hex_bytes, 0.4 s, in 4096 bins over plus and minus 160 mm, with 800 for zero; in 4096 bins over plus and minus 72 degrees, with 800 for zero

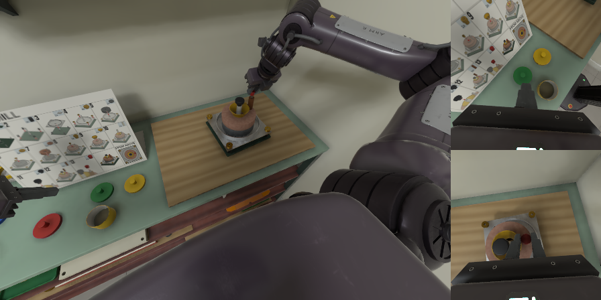R 113 359 553, -18 87 46, 94 0 35, 21. L -498 421 151, 27 87 42, 84 0 -54, 0. Base. Head -27 54. Camera 1437, 0 82 58, 100 0 0

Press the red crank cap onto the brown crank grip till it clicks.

7DE80582A800800800FFF800800800800800800FFE800800800800800
